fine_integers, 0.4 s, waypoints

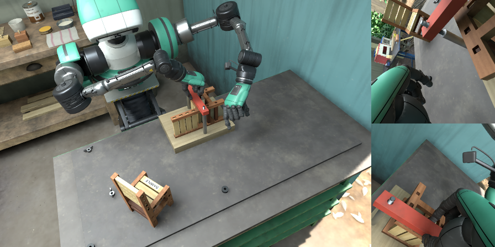R 437 193 187, 2 0 -100, 1 100 0, 9, tips 15 29 124, 15 62 125, 7 45 63, -10 43 56, -22 42 51. L 591 295 142, 36 10 -93, -27 96 0, 54, tips 15 0 125, 15 -94 126, 6 -44 74, -10 -41 66, -21 -39 59. Base. Camera 1126 -80 843, -64 21 -74, 40 91 -9
43744,19328,18713,225,31184,8,909,1521,2940,12399,1532,6170,12549,697,4529,6265,-988,4334,5552,-2179,4151,5066,59079,29462,14206,-3782,27354,735,5449,1477,46,12455,1508,-9427,12556,640,-4379,7403,-979,-4070,6607,-2099,-3937,5925,0,0,0

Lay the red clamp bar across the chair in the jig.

43752,19355,17723,227,31181,7,0,1817,5889,11158,2123,3176,11157,695,4530,6255,-1001,4361,5538,-2139,4151,5061,59079,29455,14210,-3783,27353,735,5483,1478,48,12452,1482,-9376,12555,641,-4380,7414,-984,-4070,6540,-2074,-3941,5936,7,-5,-2
